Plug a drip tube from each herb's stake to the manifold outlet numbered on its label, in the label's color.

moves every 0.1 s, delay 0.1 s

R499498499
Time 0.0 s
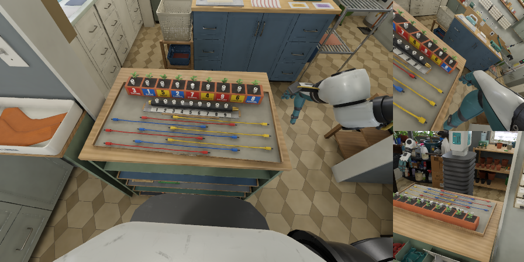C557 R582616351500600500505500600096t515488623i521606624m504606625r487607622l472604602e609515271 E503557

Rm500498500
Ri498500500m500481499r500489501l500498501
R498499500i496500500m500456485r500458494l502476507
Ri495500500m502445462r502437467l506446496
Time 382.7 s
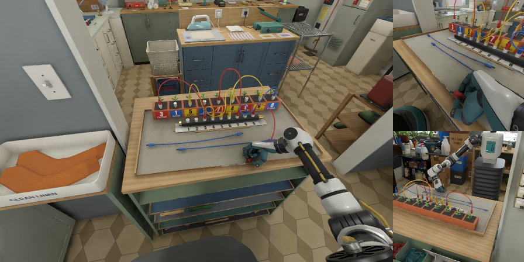C546 R557659355457584465443505582011t517529607i517565607m507544574r490540566l478539560e593611273 E487545

Rt500504500i500495501
hold
Ri501495500
Rt500502500i501494500
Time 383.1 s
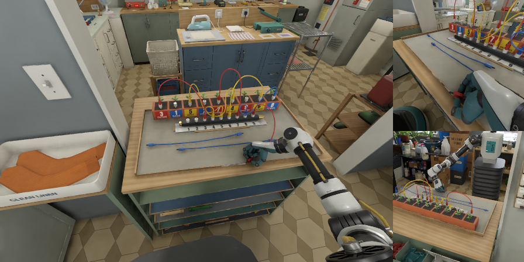C546 R557659355457584466443505582006t518532607i518562608m507544574r490540566l478539560e593611273 E487545

Rt500502500i501494500
Rt500499499i500499499
Rt501508496i502491495m500500498r500500499l501500499
Rt502517490i503483489m500500497r500500497l501500497
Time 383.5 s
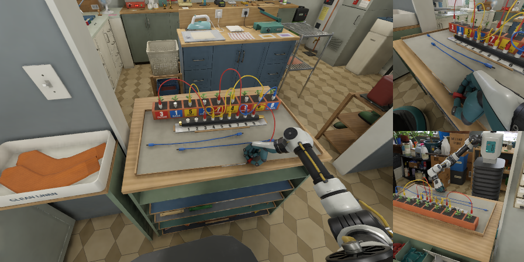C546 R557659355457584465443505582004t517532607i518559608m507544574r490540566l478539560e593611273 E487545

Rt503523487i504479486m500500497
R499496499t503522486m500500497r500500497l501500497
R499492499t503522486m500500497r500500497l501500497
R499489499t503520487i504482488m500500497
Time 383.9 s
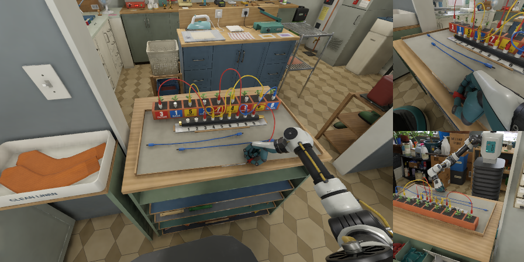C546 R557658355457584465443505582001t518534606i519557607m507544570r490540562l479539556e593610273 E487545

R499488499t502516491i503485492m500500497r500500497l500500498
R499487499t501511494i502489494m500500497r500501497l500500498
R499486499t501509495i502490495m500500497l500500498
R500487500t501510494m500500497r500501497l500501498
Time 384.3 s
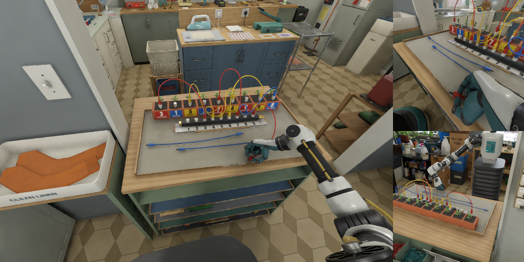C546 R557653355457584465443505582001t518534607i519557607m507544566r490541559l479539553e595608273 E487545

R499489500m500500497
R499492499
Rm500501498r500501499l500501499
hold
